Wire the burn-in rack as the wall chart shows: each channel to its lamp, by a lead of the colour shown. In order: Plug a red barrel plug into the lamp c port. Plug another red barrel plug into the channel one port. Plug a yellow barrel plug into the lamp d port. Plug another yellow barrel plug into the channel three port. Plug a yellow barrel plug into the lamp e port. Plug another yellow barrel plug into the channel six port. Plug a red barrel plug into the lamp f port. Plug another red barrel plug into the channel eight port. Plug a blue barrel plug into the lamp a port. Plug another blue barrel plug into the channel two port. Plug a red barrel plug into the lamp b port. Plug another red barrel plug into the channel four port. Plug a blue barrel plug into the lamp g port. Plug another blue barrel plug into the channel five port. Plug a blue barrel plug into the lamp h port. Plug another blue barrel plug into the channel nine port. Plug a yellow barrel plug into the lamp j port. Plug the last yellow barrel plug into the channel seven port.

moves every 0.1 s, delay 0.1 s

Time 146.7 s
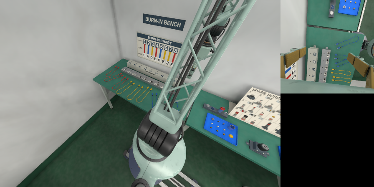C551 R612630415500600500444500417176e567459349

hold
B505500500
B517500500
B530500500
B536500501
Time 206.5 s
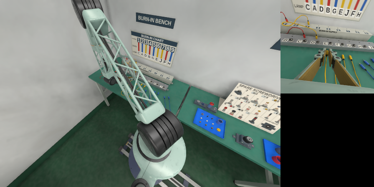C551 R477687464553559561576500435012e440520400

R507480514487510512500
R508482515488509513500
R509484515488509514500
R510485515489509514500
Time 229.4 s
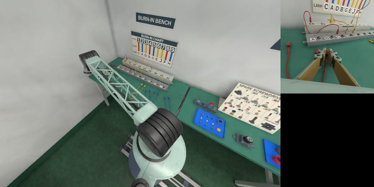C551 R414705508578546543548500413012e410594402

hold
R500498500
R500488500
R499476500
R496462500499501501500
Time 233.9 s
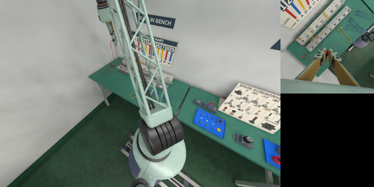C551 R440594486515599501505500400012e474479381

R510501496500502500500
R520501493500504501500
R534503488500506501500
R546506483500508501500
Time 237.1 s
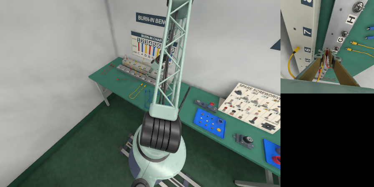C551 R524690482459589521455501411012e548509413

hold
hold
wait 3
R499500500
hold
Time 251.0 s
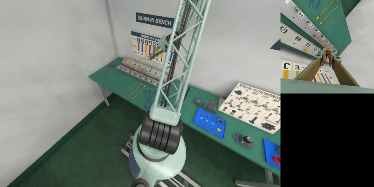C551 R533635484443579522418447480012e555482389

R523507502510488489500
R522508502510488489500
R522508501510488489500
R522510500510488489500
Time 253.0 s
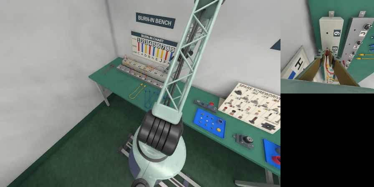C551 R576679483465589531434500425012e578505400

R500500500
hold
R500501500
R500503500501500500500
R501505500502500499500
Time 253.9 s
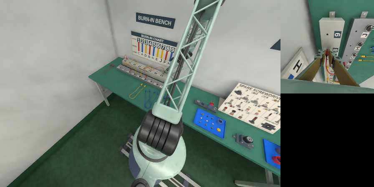C551 R576683483466588532434502425012e578507401

R500509500
R500511500
R500511500
R500509501
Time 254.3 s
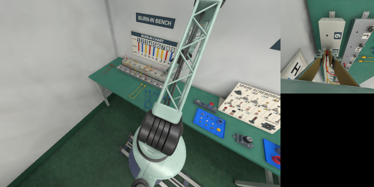C551 R577685484465588533434502425012e579509402

R500504500
R499500500
R499499500
hold
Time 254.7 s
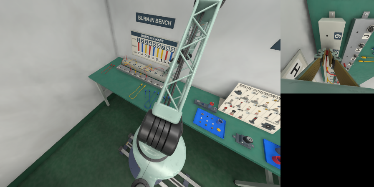C551 R576685483467589532434502425012e578508402

hold
R500500500500500501513
hold
hold
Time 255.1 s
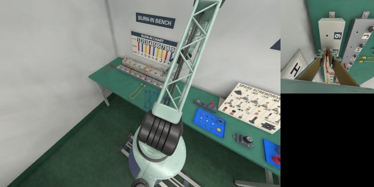C551 R576685483466588532433502425022e579508402

hold
R500499500
R502492498
R504481496
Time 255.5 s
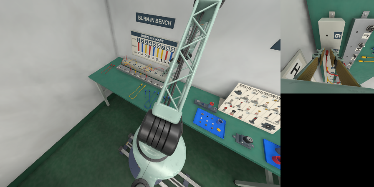C551 R577683483466588532433502425026e578507401

R504466492500499499500
R501456489498497498500
R490458488496493496500
R477470490493489493500
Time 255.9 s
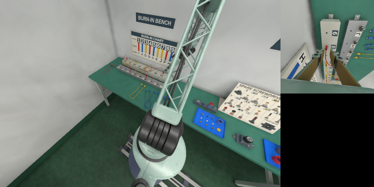C551 R575665478468591528439503421026e574494393

R470484493491486490500
R471491494491485489500
R475495496492485489500
R476497497493485488500
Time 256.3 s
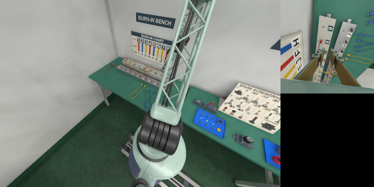C551 R564661476477596514455502411026e559488394

R476498497494485488500
R476499497494485487500
R476500496495485487500
R475500496496486487500
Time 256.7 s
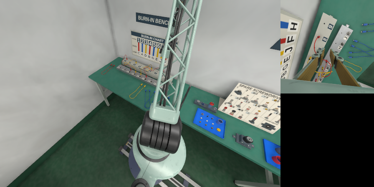C551 R554661474493600503476502403026e544487396

R476500495497486487500
R476501495498486486500
R476502494498485486500
R476502493499485486500
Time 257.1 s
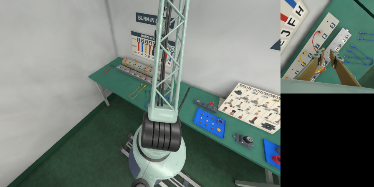C551 R543661472514599501501501400026e528485397

R476503493500486487500
R476503492501486487500
R477503491501486486500
R477503491502486486500
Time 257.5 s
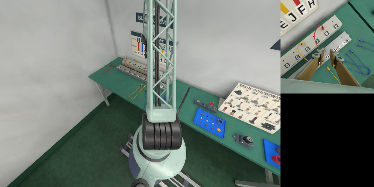C551 R534662468530595507520501402026e513484396

R477503491503486487500
R478503491504486488500
R479504490504486488500
R479504489505486488500
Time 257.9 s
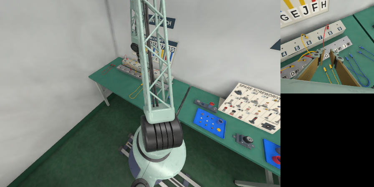C551 R524664464545587522543500410026e498484395

R480505490506486488500
R480505489506486489500
R481506489506486489500
R482506489507486489500
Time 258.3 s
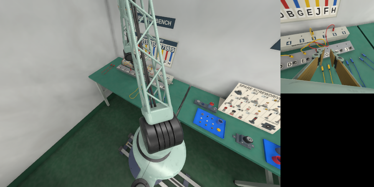C551 R516666460551577538559500419026e483488394

R484506492507488491500
R490504494505492494500
R495502497
R499501499501499499500
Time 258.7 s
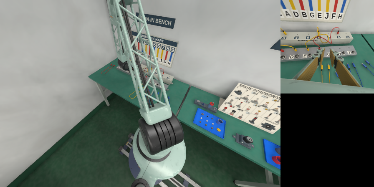C551 R511667457552569550569500428026e474492396

R500500500500500500500
hold
R500500500
B497500500
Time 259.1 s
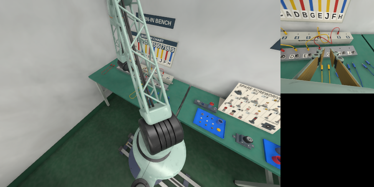C551 R511667457552569550569500428026e474493396

B488500500
B476499500
B464499500
B454500500
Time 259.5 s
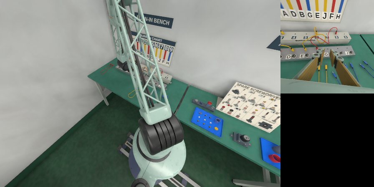C551 R511668457553569549569500427026e474493396

B447500501
B442500501
B440500500
B441500500
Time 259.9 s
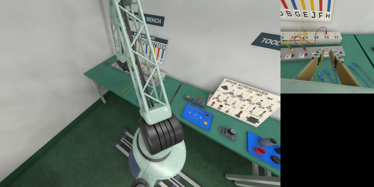C551 R511667457552569550569500428026e474493396

B445500500
B451500500
B459500500
B468500501
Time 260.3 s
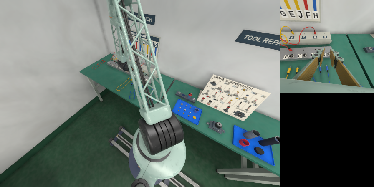C551 R511667457552569550569500428026e474492396

B480500501
hold
hold
hold
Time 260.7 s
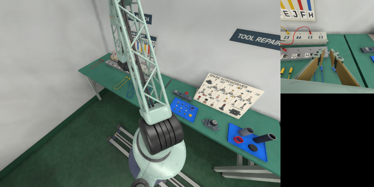C551 R511667457552569550569500428026e475492396

hold
hold
hold
R497501498502497498500
R493503495504494496500
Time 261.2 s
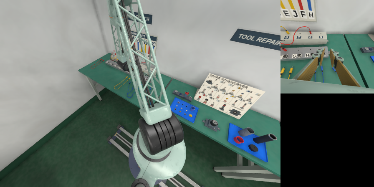C551 R511667457552568551570500429026e473493396

R487507492506491494500
R484510490508488493500
R481515489510487492500
R481521489510487493500
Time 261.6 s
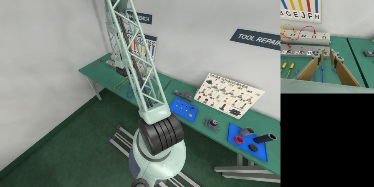C551 R505670453549559564579500439026e462505401

R485530492509489494500
R491537495507492496500
R495538497505494497500
R498532498
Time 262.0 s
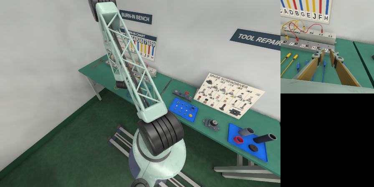C551 R500684450543549576587500451026e450531412

R500524499
R500515500
R500508500
R500503500
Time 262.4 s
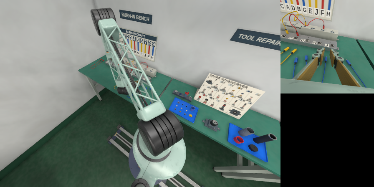C551 R499693450542546578588500452026e447541415

hold
R500500500500500500500
hold
hold
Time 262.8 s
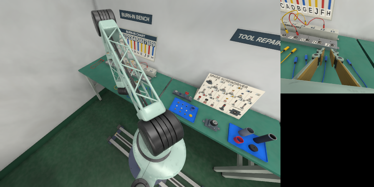C551 R499693450542546578588500453026e447541415

R500508500
R500517500500499500500
R500521500
R500518499
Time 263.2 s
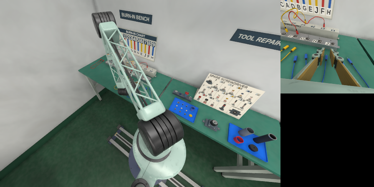C551 R499699450542547578588500453026e447548417

R499514499
R499511500
R500507500
R500504500
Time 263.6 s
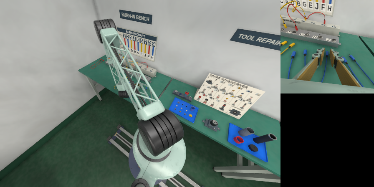C551 R499704450542546578588500453026e445554419

hold
hold
hold
R500500500500500500474
hold
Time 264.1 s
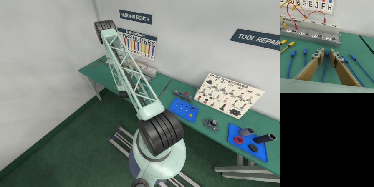C551 R499705450541546578588500453026e445554419

hold
hold
hold
hold
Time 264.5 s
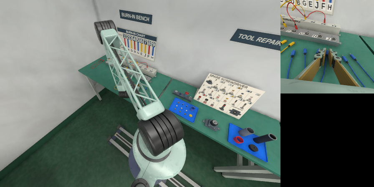C551 R499705450542546578588500453013e445554419

R500494500
R500483500
R499469498
R496456496
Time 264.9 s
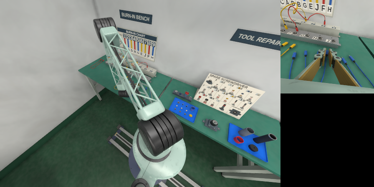C551 R499697449541546579589500454012e446546417

R491449493499502501500
R487449490498503501500
R485453489497504501500
R485457489496505501500
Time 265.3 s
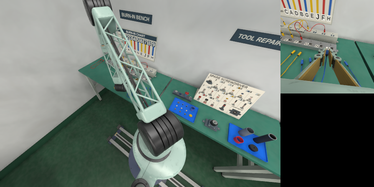C551 R494676445542550576587501452012e446518402

R485458489496506502500
R484460490495507502500
R484460490494507503500
R484461490494507504500
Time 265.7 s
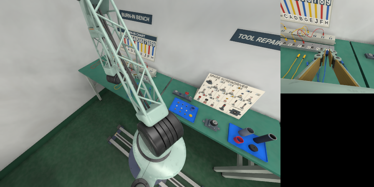C551 R488658441546556569583500444012e449493382

R484460491494508504500
R484461492493509505500
R483460493492510506500
R482459494492510507500
